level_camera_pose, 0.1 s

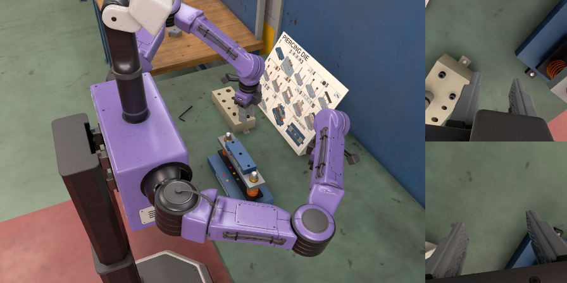R 316 924 767, 0 100 0, -53 0 -85, 72. L 115 923 1033, 0 100 -1, -62 -1 -78, 37. Base. Camera 1077, 0 71 70, 100 1 0
R579731442500600500447500415072 L529731508500600499438499422037 B500500500

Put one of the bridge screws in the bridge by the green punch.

L532741528500600500455500411037
